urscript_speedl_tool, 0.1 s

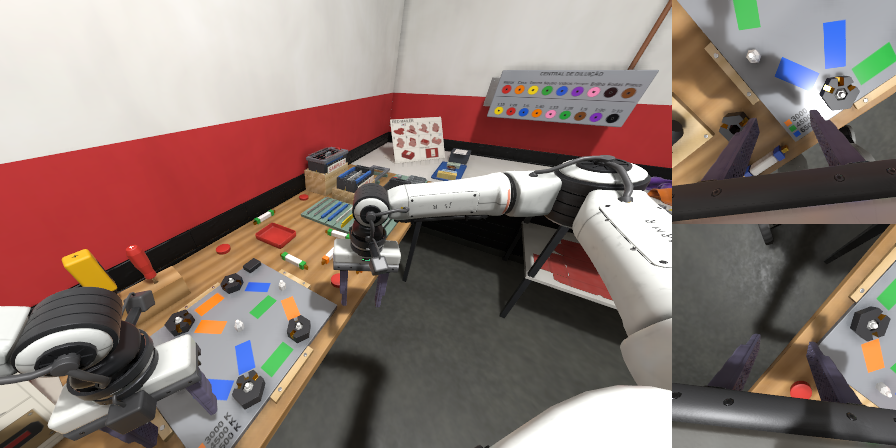R 60 450 340, 0 100 0, -100 0 6, 68. L -247 462 120, 1 100 0, 88 -1 47, 74. Base. Head -26 34. Camera 546, 0 56 83, 100 0 0

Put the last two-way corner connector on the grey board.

speedl(in_tool([0.000, 0.000, 0.000, 0.00, 0.00, 0.00]), a=5) # right
rq_move(120) # right
speedl(in_tool([-0.037, -0.126, 0.022, -0.01, 0.03, 0.63]), a=5) # left
rq_move(107) # left
set_base([0.000, 0.000, 0.00])
set_head([0.00, 0.00])
